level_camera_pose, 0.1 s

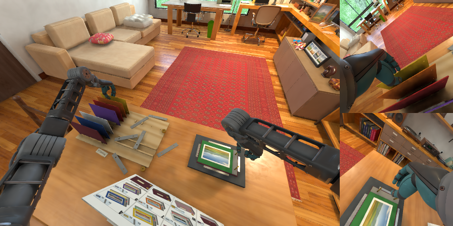R 331 550 249, 0 100 2, 91 0 -41, 19, tips 15 30 124, 24 63 125, 7 64 125, -10 40 66. L -369 529 611, -1 100 -5, -37 -5 -93, 18, tips 15 -30 124, 24 -63 126, 6 -63 125, -10 -41 66. Base. Camera 668, 0 75 66, 100 0 0
R583637312500600502591500459019t500500500i500500500m500500500r500500500 L408632403499600495463495407018t500500500i500500500m500500500r500500500 B500500500

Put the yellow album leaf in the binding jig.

Rr500500499 L408634403499600495463495407008t500496500i500507500m500505500
